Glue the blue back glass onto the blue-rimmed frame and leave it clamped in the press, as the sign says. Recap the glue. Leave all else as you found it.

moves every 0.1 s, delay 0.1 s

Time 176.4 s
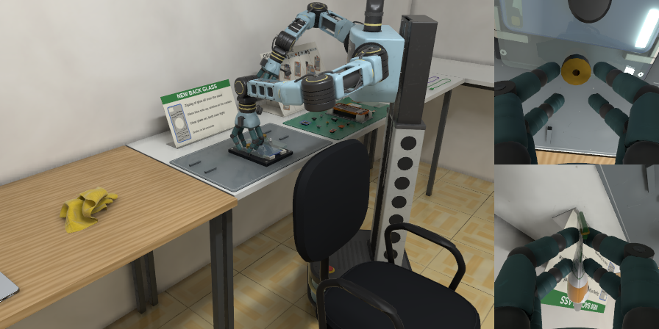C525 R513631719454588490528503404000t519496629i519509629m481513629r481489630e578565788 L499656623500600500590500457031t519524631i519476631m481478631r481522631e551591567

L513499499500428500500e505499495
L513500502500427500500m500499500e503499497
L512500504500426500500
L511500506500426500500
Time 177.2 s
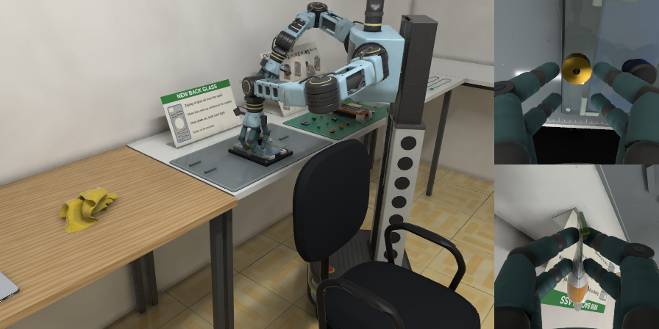C525 R513631719454588490528503404000t519496629i519509629m481513629r481489630e578565788 L506656625500600500549500587032t519524631i519476631m481476631r481523631e553592566

L502500502500486500500
hold
hold
L501499500
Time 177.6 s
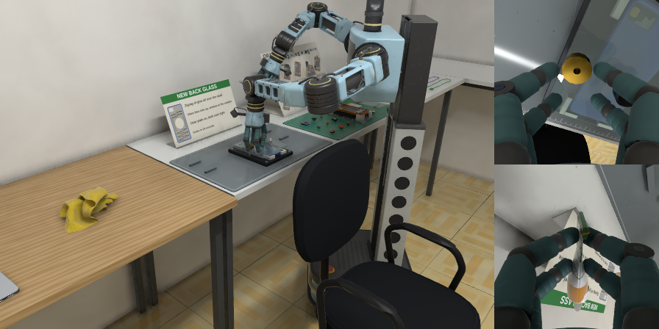C525 R513631719454588490528503404000t519496629i519509629m481513629r481489630e578565788 L506656626500600500532500595032t519524631i519476631m481476631r481523631e553592566

hold
Lt500495500i500504500m500505500r500495500
hold
Lt500495500i500504500m500505500
Lt499500500i500504500m500504500r500496500
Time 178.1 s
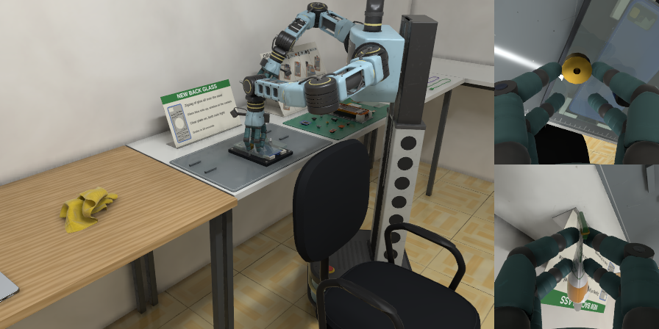C525 R513631719454588490528503404000t519496629i519509629m481513629r481489630e578565788 L506656626500600500531500595026t519521631i519478631m481480631r481520631e553592566

Lt500498499i500501500m500501500r500499500
Lt500490497i500513496m500512496r500488496
Lt500482493i500524490m500523489r500477490
Lt500479491i500528486m500526486r500474486
L501499500500501500500t500482492i500525489m500515492r500485492
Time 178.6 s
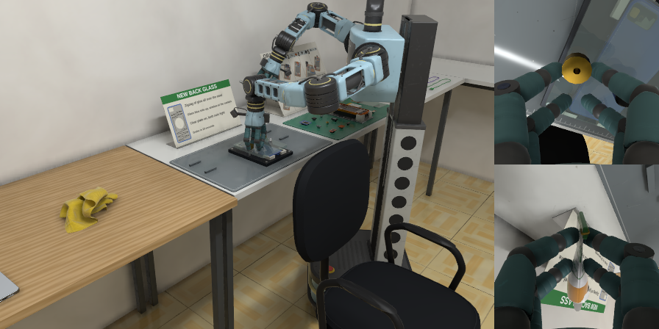C525 R513631719454588490528503404000t519496629i519509629m481513629r481489630e578565788 L506656626500600500531500595022t519519631i519481631m481492628r481508628e553592566

L500499499500506500500t500483494i500523490m500510495r500490495
L499499498500514500500t500485495i500521492m500508497r500492497
L498499495500531501500t500486495i500520492m500507497r500493497
L496499493500547501500t500486495i500519493m500506497r500494497
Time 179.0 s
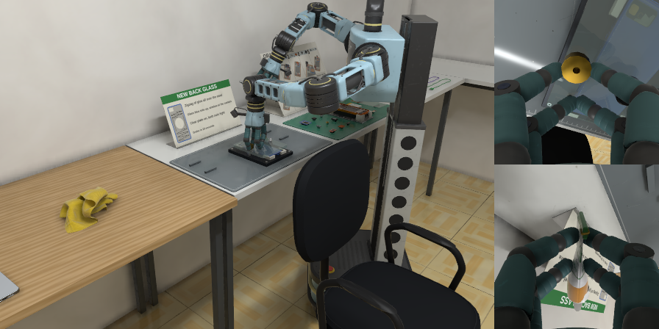C525 R513631719454588490528503404000t519496629i519509629m481513629r481489630e578565788 L506656626501600500536500593021t519518631i519481630m481494626r481506627e553592566

L494499492500560500500t500488496i500517494m500505498r500495498
L492499493500566500500i500516494m500504498r500496498e499496500
L491499494500569500500t500489497i500515495m500503499r500497499e497495502
L490499496501570500500t500490497m500502499r500498499
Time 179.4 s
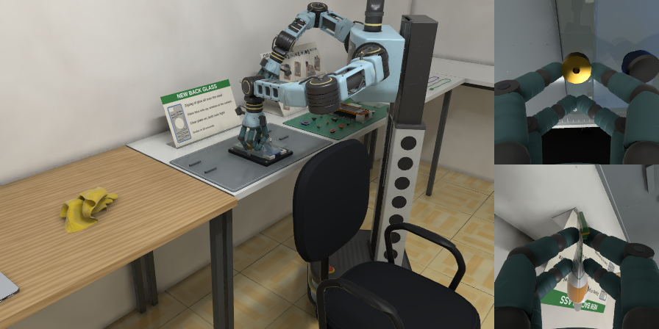C525 R513631719454588490528504404000t519496629i519509629m481513629r481489630e578565788 L504656623500600500584500554022t519518631i519480631m481494627r481506627e553591565

L490499499500570500500i499514495
L490500501500570500500i499513496m500501500r500499500
L490499503500570500500t500491497i499512496
L491499505500567500500t500494498i500509497m500501500r500499500
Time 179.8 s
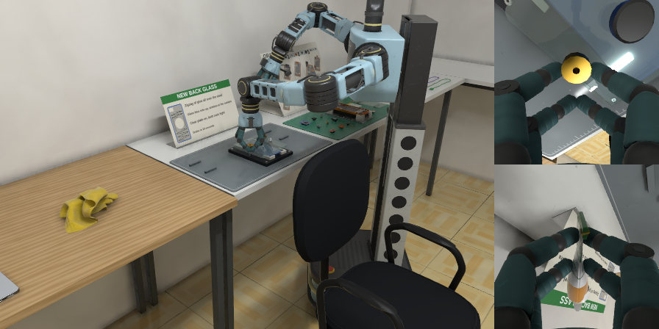C525 R513631719454588490528504404000t519496629i519509629m481513629r481489630e578565788 L501656623500600500599500484022t519518631i519480631m481493627r481507628e551591567

L494499504500550500500t500498499i500503499m500500499r500500499
L497499503500530500500t500501500i500499500m500499500r500501500
L500499502t500503500i500497500m500497500r500503500
Lt500505500i500496500m500495500r500505500
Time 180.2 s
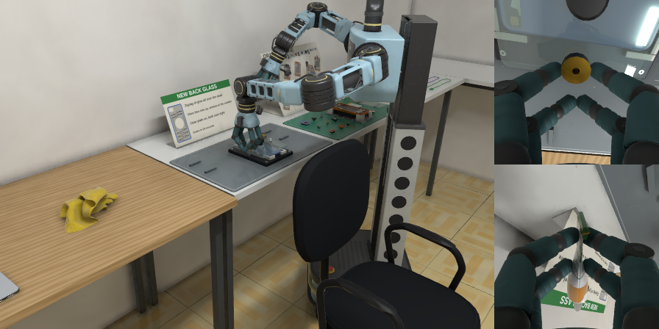C525 R513631719454588490528503404000t519496629i519509629m481513629r481489630e578565788 L499656624500600500580500440025t519519631i519479631m481492627r481508628e550591568

Rt500509496 Lt500506500i500495500m500489502r500511502
Lt500502500i500498500m500488503r500512503
Li500501500m500490503r500510503
L501499500500497500500m500493502r500507502
